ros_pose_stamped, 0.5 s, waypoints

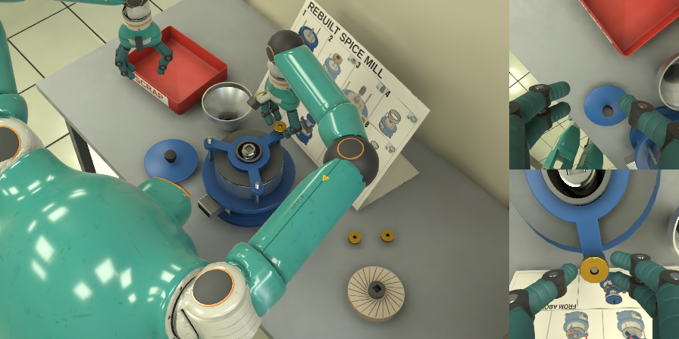R 517 -6 173, -1 0 -100, 31 95 0, 33, tips 0 -25 145, 12 24 147, -12 24 146. L 441 318 202, 0 1 -100, 66 -75 -1, 48, tips 0 33 146, 12 -32 146, -12 -32 146. Base. Camera -293 -529 1382, 46 34 -82, 60 -80 1
right_pose: {position: {x: 0.5170, y: -0.0063, z: 0.1728}, orientation: {x: -0.156, y: -0.988, z: 0.001, w: 0.003}}
right_gripper: {position: 0.0326}
right_thumb: {thumb_x: 0.0000, thumb_y: -0.0254, thumb_z: 0.1454}
right_index: {index_x: 0.0115, index_y: 0.0242, index_z: 0.1466}
right_middle: {middle_x: -0.0115, middle_y: 0.0244, middle_z: 0.1463}
left_pose: {position: {x: 0.4412, y: 0.3178, z: 0.2023}, orientation: {x: -0.937, y: -0.350, z: -0.001, w: 0.004}}
left_gripper: {position: 0.0483}
left_thumb: {thumb_x: 0.0000, thumb_y: 0.0334, thumb_z: 0.1455}
left_index: {index_x: 0.0115, index_y: -0.0319, index_z: 0.1465}
left_middle: {middle_x: -0.0115, middle_y: -0.0319, middle_z: 0.1462}
base: {forward: 0.0000, left: 0.0000, turn_left: 0.000}

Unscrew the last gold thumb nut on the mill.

right_pose: {position: {x: 0.5158, y: -0.0047, z: 0.1728}, orientation: {x: -0.651, y: -0.759, z: 0.001, w: 0.002}}
right_gripper: {position: 0.0324}
right_thumb: {thumb_x: 0.0000, thumb_y: -0.0255, thumb_z: 0.1453}
right_index: {index_x: 0.0115, index_y: 0.0240, index_z: 0.1466}
right_middle: {middle_x: -0.0115, middle_y: 0.0245, middle_z: 0.1463}
left_pose: {position: {x: 0.4411, y: 0.3176, z: 0.2031}, orientation: {x: -0.939, y: -0.345, z: -0.002, w: 0.003}}
left_gripper: {position: 0.0481}
left_thumb: {thumb_x: 0.0000, thumb_y: 0.0338, thumb_z: 0.1457}
left_index: {index_x: 0.0115, index_y: -0.0323, index_z: 0.1466}
left_middle: {middle_x: -0.0115, middle_y: -0.0323, middle_z: 0.1462}
base: {forward: -0.0002, left: 0.0002, turn_left: 0.000}
